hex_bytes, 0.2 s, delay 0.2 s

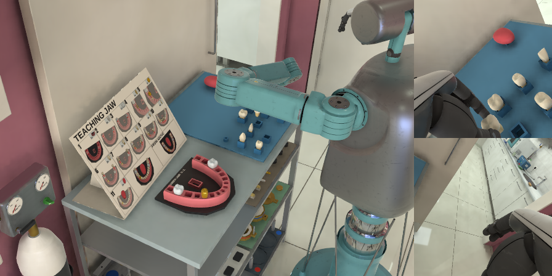R 546 861 1690, 0 100 0, -51 0 86, 96, tips 15 -12 123, 21 106 124, 4 106 125. L 189 1035 1464, 0 100 1, 86 1 -52, 10, tips 15 -28 125, 15 -63 126, 7 -44 67. Base. Camera 1133, 0 63 78, 100 -1 0

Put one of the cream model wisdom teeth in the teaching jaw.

8008008008008008000008008008008008008008008008005E08027CD8028039BDFFF800800800800800800800800800800800800
